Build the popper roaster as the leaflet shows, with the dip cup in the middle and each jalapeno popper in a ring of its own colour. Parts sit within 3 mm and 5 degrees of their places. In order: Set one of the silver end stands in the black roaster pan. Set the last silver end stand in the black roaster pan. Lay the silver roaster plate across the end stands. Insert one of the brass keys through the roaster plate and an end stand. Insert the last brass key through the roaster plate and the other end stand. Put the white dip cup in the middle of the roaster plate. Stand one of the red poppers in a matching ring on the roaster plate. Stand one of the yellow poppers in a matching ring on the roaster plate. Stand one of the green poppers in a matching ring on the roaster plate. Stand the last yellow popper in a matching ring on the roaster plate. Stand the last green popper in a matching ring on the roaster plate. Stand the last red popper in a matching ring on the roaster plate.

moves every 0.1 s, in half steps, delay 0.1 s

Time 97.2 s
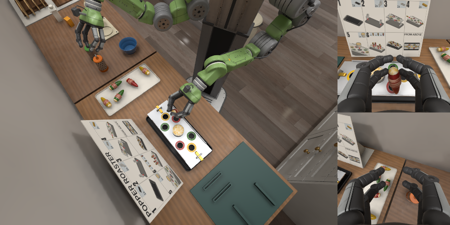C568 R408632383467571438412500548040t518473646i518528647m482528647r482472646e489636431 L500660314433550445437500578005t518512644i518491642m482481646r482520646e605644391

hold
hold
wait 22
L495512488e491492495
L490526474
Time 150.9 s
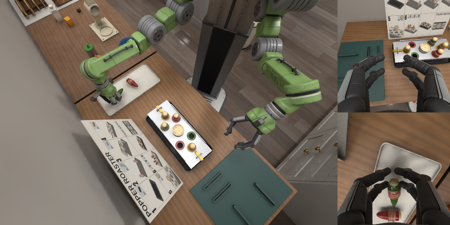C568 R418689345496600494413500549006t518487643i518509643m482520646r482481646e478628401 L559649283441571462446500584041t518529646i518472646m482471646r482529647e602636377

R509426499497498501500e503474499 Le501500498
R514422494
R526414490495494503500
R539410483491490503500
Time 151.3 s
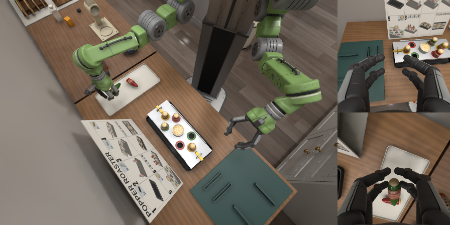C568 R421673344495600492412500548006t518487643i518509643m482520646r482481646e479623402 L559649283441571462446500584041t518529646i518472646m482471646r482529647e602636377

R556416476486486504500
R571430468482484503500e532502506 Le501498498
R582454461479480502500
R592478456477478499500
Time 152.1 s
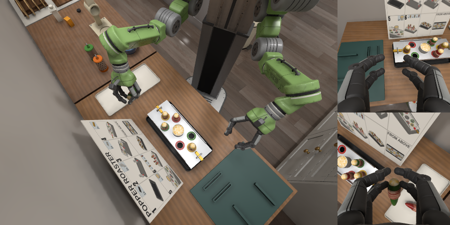C568 R452654328497593463403506523006t518487643i518509642m482520646r482481646e496626409 L559649283441571462446500584041t518529646i518472646m482471646r482529647e602636377

R596500455473476498500
R595502453473476500500
R594502455473478500500
R594502455473478500500
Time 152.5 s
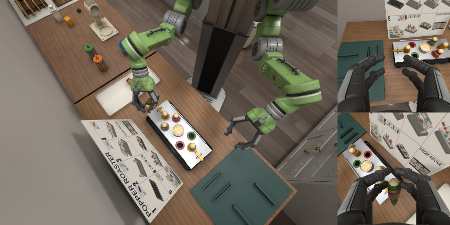C568 R473654317505584446400508504006t518487643i518509642m482520646r482481646e503632414 L559649283441571462446500584041t518529646i518472646m482471646r482529647e602636377

R594502455473476500500
R594500455473476500500
R593500452473476500500
R593502452473476500500
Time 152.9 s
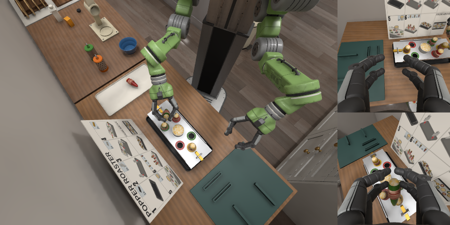C568 R496654305517570431402506482006t518487643i518509642m482520646r482481646e508638416 L559649283441571462446500584041t518529646i518472646m482471646r482529647e602636377

R592502454473476498500
R589502457473478498500
R575512463477482499500
R558522470482486498500
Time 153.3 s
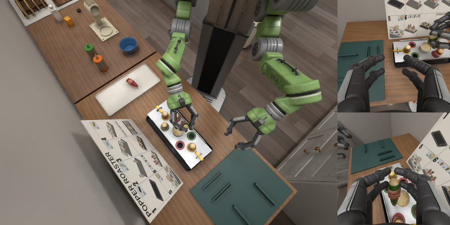C568 R516655294529556423406502466006t518487643i518509642m482520646r482481646e511642415 L559649283441571462446500584041t518529646i518472646m482471646r482529647e602636377

R537524482488490498500
R520518492494494498500
R507510498
hold
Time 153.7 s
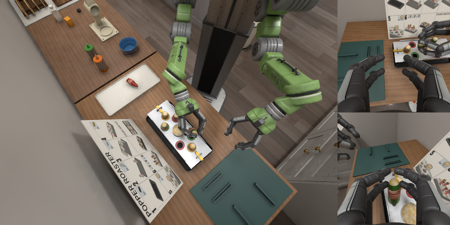C568 R524659290535550421408500460006t518487643i518509642m482520646r482481646e512645414 L559649283441571462446500584041t518529646i518472646m482471646r482529647e602636377

hold
hold
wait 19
R502500501
R507512490
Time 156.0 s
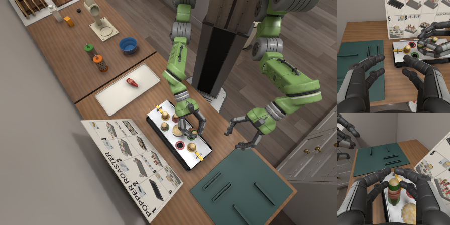C568 R524659290535550421409500460006t518487643i518509642m482520646r482481646e512645414 L559649283440571462446500584041t518529646i518472646m482471646r482529647e602636377

R513526479
R516534476
R513536479
R503534497
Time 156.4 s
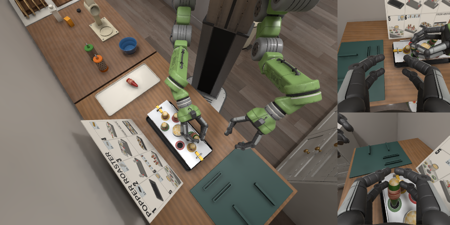C568 R527666285535550421409500459006t518487643i518509642m482520646r482481646e512646411 L559649283441571462446500584041t518529646i518472646m482471646r482529647e602636377

R496530513498500499500
R494526519
R495518517
R493512517
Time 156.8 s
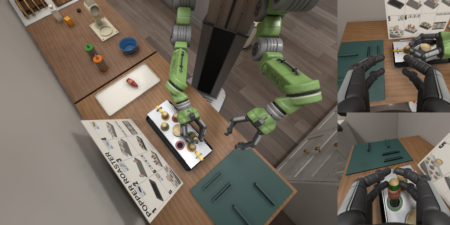C568 R526672287535550421409500459006t518487643i518509642m482520646r482481646e513648413 L559649283440571462446500584041t518529646i518472646m482471646r482529647e602636377

R493502517
R491498520
R490500524
R493504523
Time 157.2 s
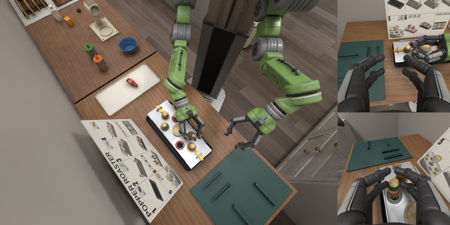C568 R524673291535550421409500460006t518487643i518509642m482520646r482481646e513649416 L559649283440571462446500584041t518529646i518472646m482471646r482529647e602636377

R495506517
R497510510
R499512504
hold
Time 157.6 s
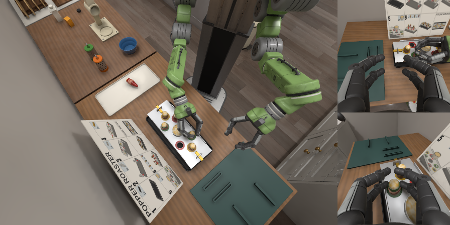C568 R523675293535550421409500459006t518487643i518509642m482520646r482481646e513650419 L559649283440571462446500584041t518529646i518472646m482471646r482529647e602636377

R499502502
hold
hold
hold
hold
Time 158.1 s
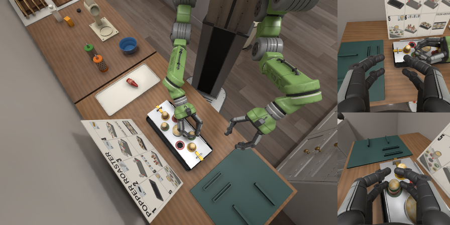C568 R523676293535550421409500459006t518487643i518509642m482520645r482481646e513650419 L559649283440571462446500584041t518529646i518472646m482471646r482529647e602636377

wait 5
Rt500498501i500502501m500491498r500508497
Rt500492502i500510502m500499499r500501499
Rt500486503i500517504m500506501r500493501
Rt500487502i500517503m500508501r500491501
Rm500508501r500491501
hold
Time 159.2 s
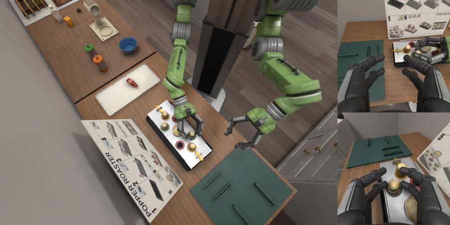C568 R523676293535550421409500459032t518475646i518523646m482524646r482476646e513650419 L559649283440571462446500584041t518529646i518472646m482471646r482529647e602636377

Rm500502500r500498500
hold
hold
R497476503
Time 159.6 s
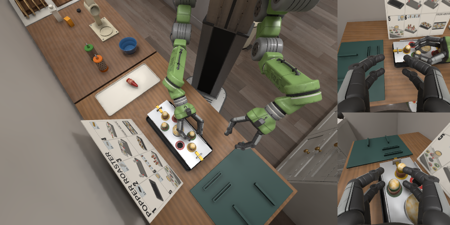C568 R523676293535550421409500459040t518472646i518528646m482529646r482471647e513650419 L559649283440571462446500584041t518529646i518472646m482471646r482529647e602636377

R487456506
R458450518502496501500
R429456532502494501500
R412472545502492501500
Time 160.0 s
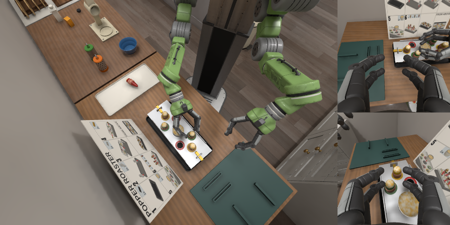C568 R517668296536550422409500458041t518472646i518528646m482529646r482471647e512648419 L559649283440571462446500584041t518529646i518472646m482471646r482529647e602636377

R405488554501492503500
R406496558501492503500
R407498561504492501500
R408500563504492501500
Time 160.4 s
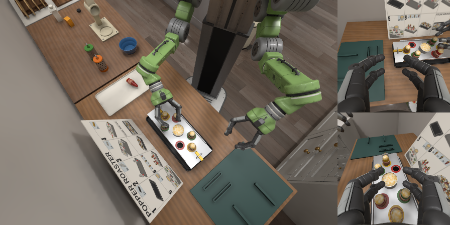C568 R499665306540551424411500453041t518472646i518528646m482529646r482471647e508647421 L559649283440571462446500584041t518529646i518472646m482471646r482529647e602636377

R408500565504492501500
R411500568504492501500
R416500574501492503500
R421498578501492503500
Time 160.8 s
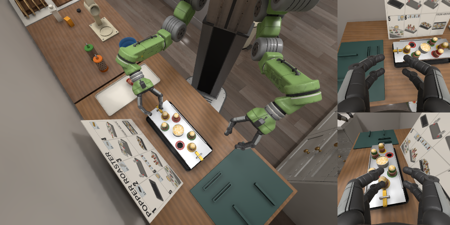C568 R477665322544554428415500448041t518472646i518528646m482529646r482471647e503645422 L559649283440571462446500584041t518529646i518472646m482471646r482529647e602636377

R424498581504492501500
R429500584504490501500
R432500589503490503500
R433502590503492503500
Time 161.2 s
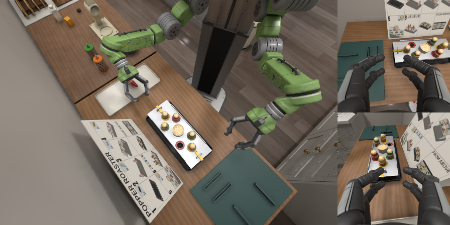C568 R461665340548555432418500442041t518472646i518528646m482529646r482471647e497642423 L559649283440571462446500584041t518529646i518472646m482471646r482529647e602636377

R435502591504492501500
R439512592504492501500
R442524591503492503500
R447540586
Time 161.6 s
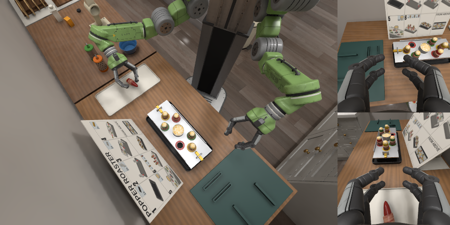C568 R447667360551557435421500438041t518472646i518528646m482529646r482471647e489637425 L559649283440571462446500584041t518529646i518472646m482471646r482529647e602636377

R452550579502494501500
R463554564
R473550550e474502510
R485538533503498503500e483500507
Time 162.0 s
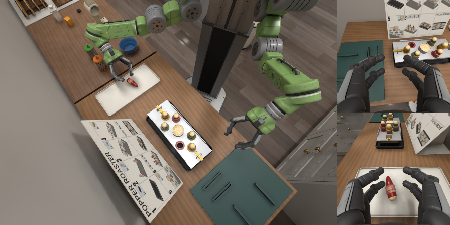C568 R438677374553557437424500435041t518472646i518528646m482529646r482471647e481636428 L559649283440571462446500584041t518529646i518472646m482471646r482529647e602636377

R493522521e489500503
R499510510e494500500
R501502503500500500500
hold
